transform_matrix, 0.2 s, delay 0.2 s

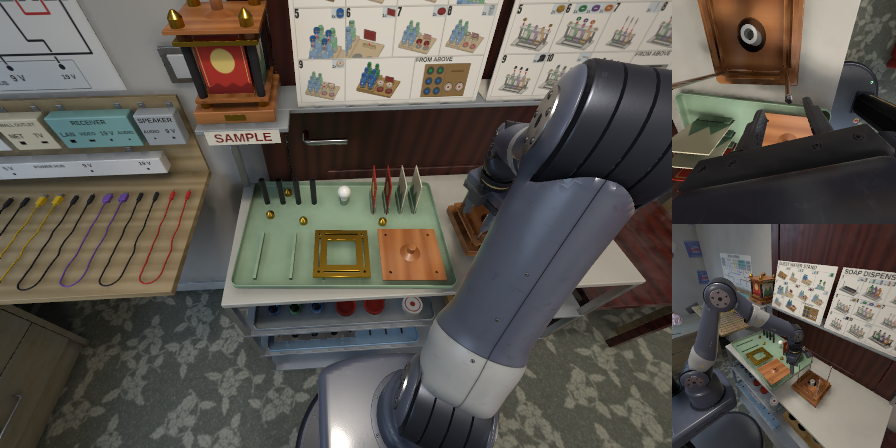R 453 -223 140, 1 -6 -100, -94 -35 1, 54. Base. Camera 16 149 691, 62 -3 -78, -6 -100 0
matrix: 0.349 -0.937 0.013 0.453 -0.935 -0.349 -0.060 -0.223 0.061 0.008 -0.998 0.140; gripper: 0.054
base: 0.000 0.000 0.000

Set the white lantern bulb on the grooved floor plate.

matrix: 0.599 -0.799 0.058 0.471 -0.795 -0.602 -0.080 -0.133 0.099 0.002 -0.995 0.144
